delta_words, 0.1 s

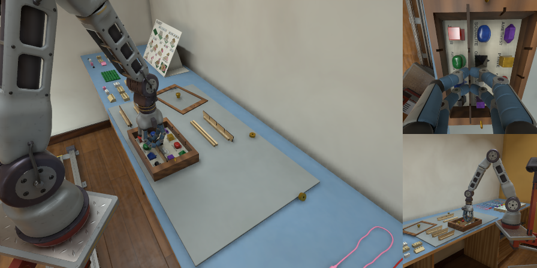R -189 572 655, 0 100 2, 84 -1 54, 0, tips 18 -7 146, 18 6 147, -18 6 146, -18 -7 146. Base. Camera 1402, 0 63 77, 100 0 0

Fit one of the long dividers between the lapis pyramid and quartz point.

R right 1 down 2 away 1 tipaway 0t500528483i500461471m500463473r500536474 B500500500
